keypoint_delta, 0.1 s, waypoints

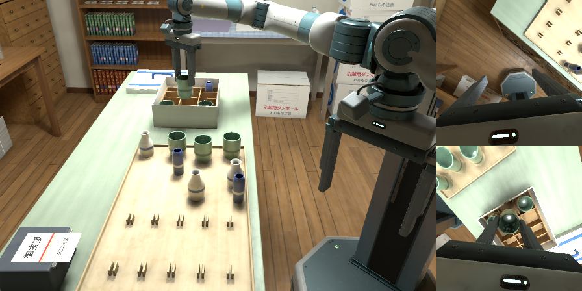R -117 463 1182, 0 100 0, -75 0 66, 57. L 234 375 430, 0 100 0, -68 0 73, 128. Base. Camera 632, 0 53 85, 100 0 0

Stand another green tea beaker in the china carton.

R501526499492500507506500497 L500500500500500499500500499 B500500500
